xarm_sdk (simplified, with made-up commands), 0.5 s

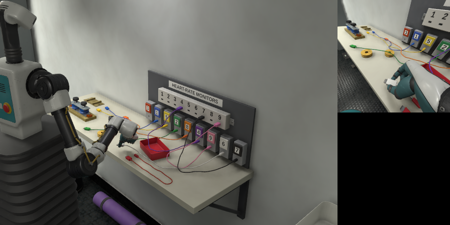R 391 -207 909, -4 47 -88, 99 16 4, 5, tips 17 33 124, 16 60 125, 7 45 63, -10 43 56, -22 42 51. Base. Camera -916 -1264 1829, 79 47 -41, 51 -86 1
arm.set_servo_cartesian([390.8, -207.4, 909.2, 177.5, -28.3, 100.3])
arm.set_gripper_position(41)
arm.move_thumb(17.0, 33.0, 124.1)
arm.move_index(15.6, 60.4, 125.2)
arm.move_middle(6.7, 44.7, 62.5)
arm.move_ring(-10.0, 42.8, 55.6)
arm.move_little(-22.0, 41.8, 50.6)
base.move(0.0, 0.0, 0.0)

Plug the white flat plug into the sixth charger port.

arm.set_servo_cartesian([423.4, -260.8, 1006.3, 175.4, -16.6, 89.6])
arm.set_gripper_position(0)
arm.move_thumb(17.9, 49.0, 119.4)
arm.move_index(17.5, 44.6, 120.2)
arm.move_middle(6.7, 45.7, 62.5)
arm.move_ring(-10.0, 43.6, 55.6)
arm.move_little(-21.3, 41.3, 51.0)
base.move(0.0, -0.1, 0.0)
